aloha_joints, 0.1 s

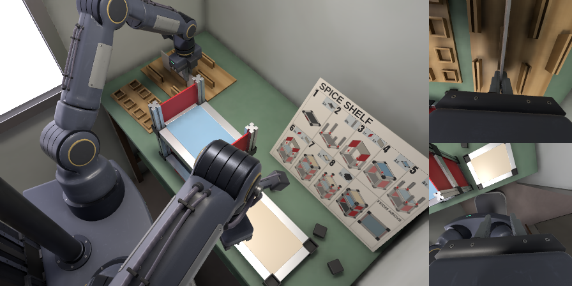R joints -55 -6 -23 103 -19 93 33, 303 -170 1144, 0 0 -100, 1 -100 0, 42. L joints 25 38 -11 82 -13 50 84, 466 481 844, 0 0 -100, 94 33 0, 3. Torso joints 496. Base. Camera 211 -342 1746, 22 49 -85, 92 -40 0
[0.440, 0.660, -0.190, 1.429, -0.225, 0.875, 1.461, 0.03, -0.956, -0.098, -0.400, 1.805, -0.329, 1.617, 0.573, 0.38, 0.496, 0.000, 0.000, 0.000]

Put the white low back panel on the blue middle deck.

[0.439, 0.656, -0.190, 1.428, -0.225, 0.880, 1.460, 0.00, -0.956, -0.099, -0.400, 1.805, -0.329, 1.617, 0.573, 0.38, 0.496, 0.000, 0.000, 0.000]
